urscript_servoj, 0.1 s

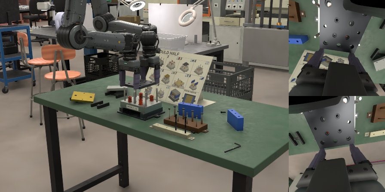R joints -15 15 -41 106 -25 -88 26, 200 -60 158, -4 -4 -100, 68 -74 0, 80. L joints 5 7 -38 87 -64 -84 -36, 310 39 156, 2 4 -100, -68 74 2, 80. Torso joints 766. Base. Camera 116 -1790 622, 9 95 -29, 100 -10 -2
servoj([-0.2641, 0.2579, -0.7115, 1.8434, -0.4436, -1.5343, 0.4498]) # right
rq_move(38) # right
servoj([0.0822, 0.1272, -0.6568, 1.5265, -1.1180, -1.4581, -0.6328]) # left
rq_move(37) # left
set_torso([0.766])
set_base([0.000, 0.000, 0.0000])

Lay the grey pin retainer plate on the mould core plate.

servoj([-0.2478, 0.2584, -0.7177, 1.8553, -0.4366, -1.5011, 0.4576]) # right
servoj([0.0616, 0.1088, -0.6463, 1.5312, -1.1341, -1.4440, -0.6345]) # left
